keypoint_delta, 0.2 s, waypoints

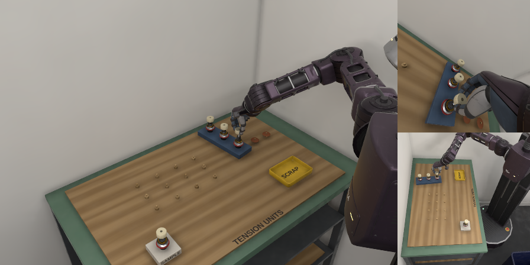R 124 733 1038, 0 100 0, -40 0 92, 19, tips 12 24 105, 20 54 105, 5 55 105, -9 35 47, -18 35 43. Base. Camera 837, -1 58 81, 100 2 0

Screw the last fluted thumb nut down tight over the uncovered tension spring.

R500500501494500511506500485t502513497i499495499m500494498r500500500l501499501 B500500500
